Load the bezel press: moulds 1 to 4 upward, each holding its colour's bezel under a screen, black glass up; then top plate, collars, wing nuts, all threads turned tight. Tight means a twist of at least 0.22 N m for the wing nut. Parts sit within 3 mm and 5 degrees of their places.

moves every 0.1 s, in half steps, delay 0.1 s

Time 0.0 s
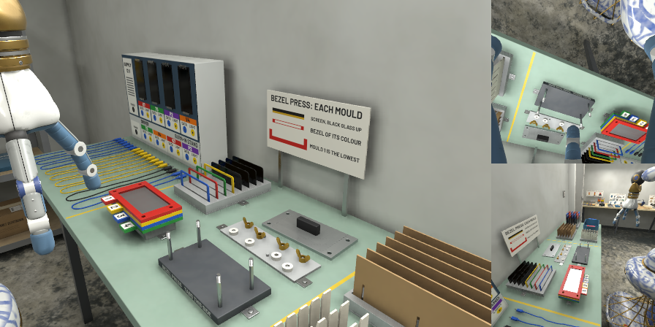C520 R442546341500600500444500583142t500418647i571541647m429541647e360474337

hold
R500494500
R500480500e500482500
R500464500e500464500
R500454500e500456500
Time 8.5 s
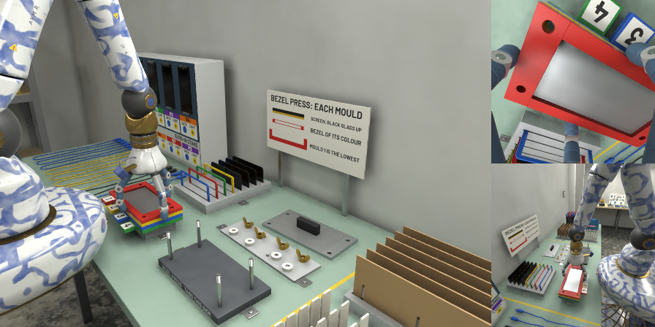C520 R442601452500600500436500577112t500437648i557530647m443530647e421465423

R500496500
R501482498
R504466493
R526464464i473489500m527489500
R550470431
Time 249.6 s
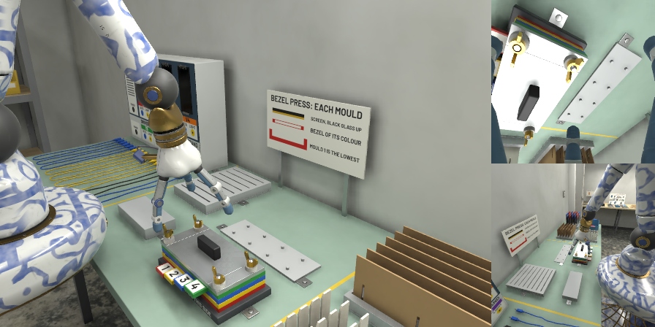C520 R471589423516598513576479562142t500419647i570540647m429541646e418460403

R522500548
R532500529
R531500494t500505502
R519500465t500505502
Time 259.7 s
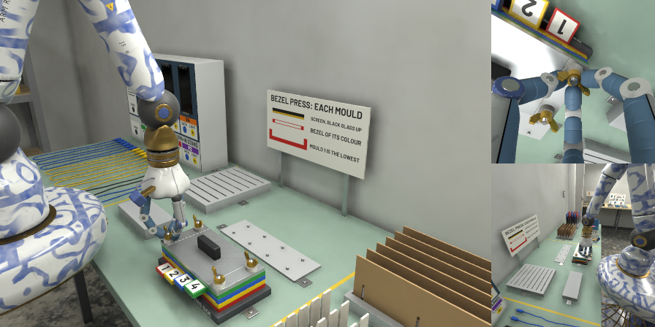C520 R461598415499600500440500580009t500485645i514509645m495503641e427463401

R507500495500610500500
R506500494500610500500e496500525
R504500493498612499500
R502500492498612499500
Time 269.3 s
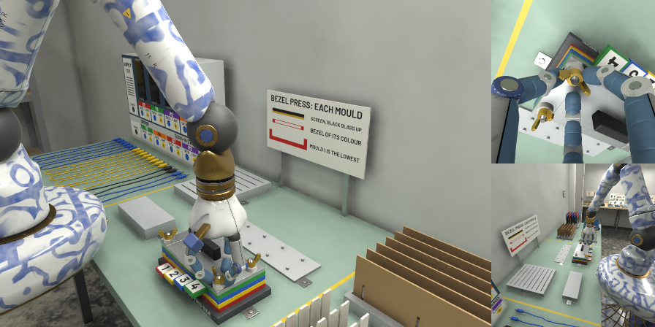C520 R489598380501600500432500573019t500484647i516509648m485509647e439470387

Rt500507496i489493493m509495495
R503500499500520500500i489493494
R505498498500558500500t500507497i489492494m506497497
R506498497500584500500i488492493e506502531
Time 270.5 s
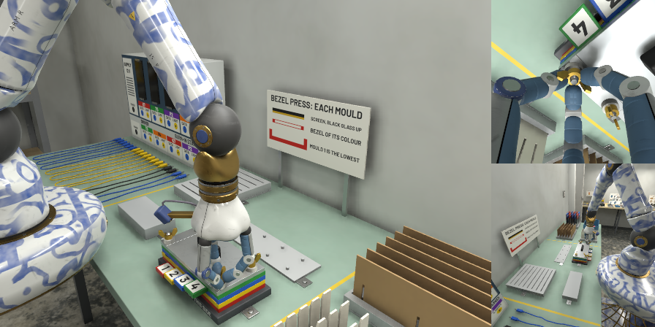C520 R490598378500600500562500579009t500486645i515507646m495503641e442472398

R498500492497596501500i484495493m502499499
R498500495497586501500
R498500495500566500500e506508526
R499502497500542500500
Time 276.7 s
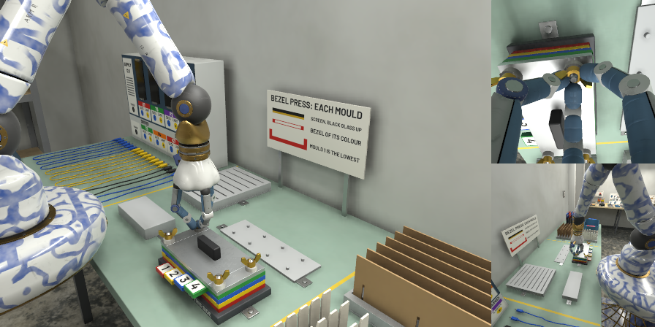C520 R475598422500600500600500504007t500487645i519505647m498502640e427469427

R502502501498486499500t500503499i490498497
R504502502498472499500t500501500i500499500m499500500
R504502502499468502500t500499500i501500500m499501500
R504496502499470502500t500499499i501500499m498501500
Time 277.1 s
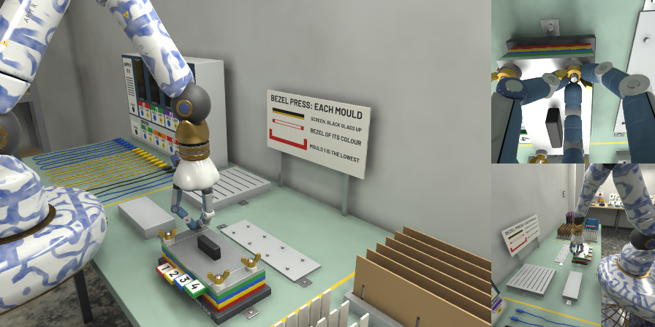C520 R475598422500600500599500515008t500486646i519506647m498501640e427469427

R501472503t500499499i502501499m498502500
R496444503t500499499i502501499m497502500
R487420507500508500500t500491500i506505500m488507504
R480410512500518500500t500485501i509509500m481511505
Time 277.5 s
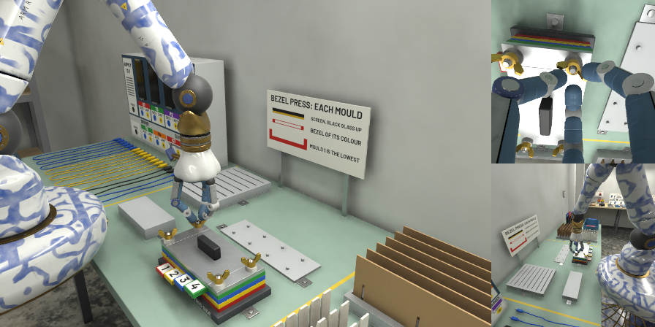C520 R475591423500600500596500527013t500484645i521507646m495503640e423466424

R476406515500522500500t500482501i512511500m477513505
R476408515500522500500t500486501i509508500m482510503
R479422514499518502500i504504500m489506502
R484440509499514502500i501502500m494503501
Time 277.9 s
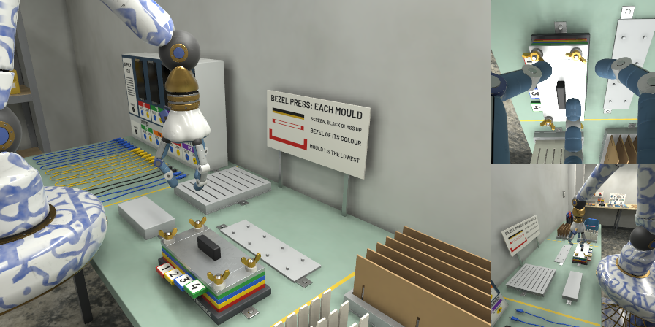C520 R470571426501600500599499513052t500465647i532517647m473516646e407458413

R490462506499510502500
R494478503499506502500
R496488503
R499492502
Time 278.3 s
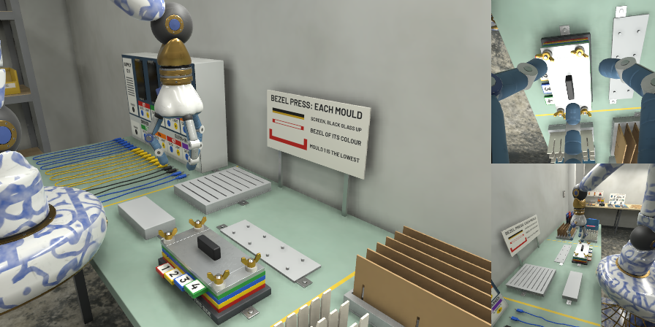C520 R468562427500600500600500505059t500462647i533519647m468518646e402456405

R499496502500500500500
hold
hold
hold
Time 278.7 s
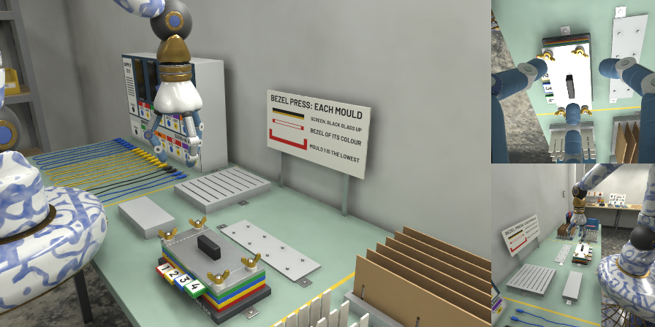C520 R467561427500600500600500504059t500462647i533519647m468519646e402456404

hold
hold
R501500498
hold
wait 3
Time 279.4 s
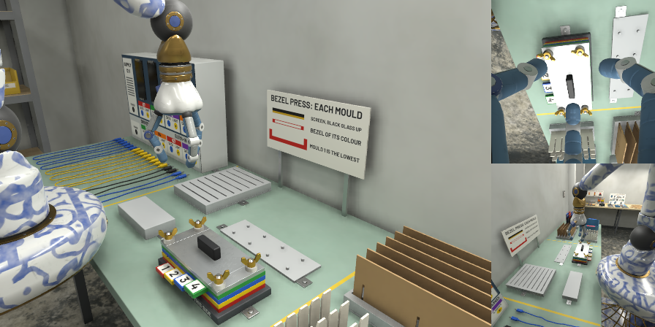C520 R468561427500600500600500504059t500462647i533519647m468519646e402456404

hold
hold
hold
hold
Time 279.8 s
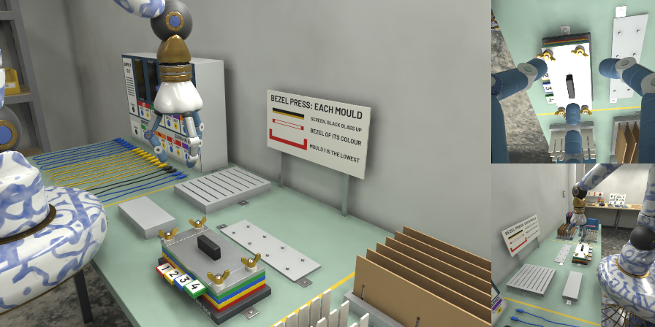C520 R468561427500600500600500504059t500462647i533519647m468519646e402456404

hold
hold
hold
hold
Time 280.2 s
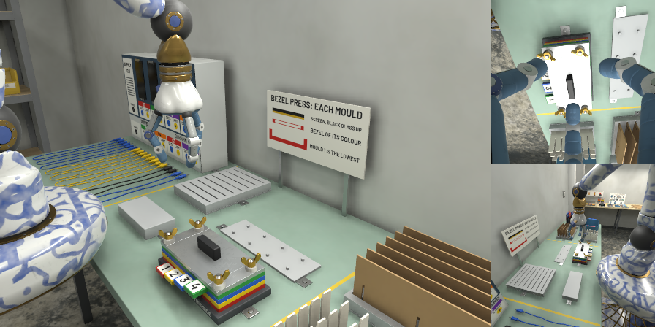C520 R468561427500600500600500504059t500462647i533519647m468519646e402456404

done
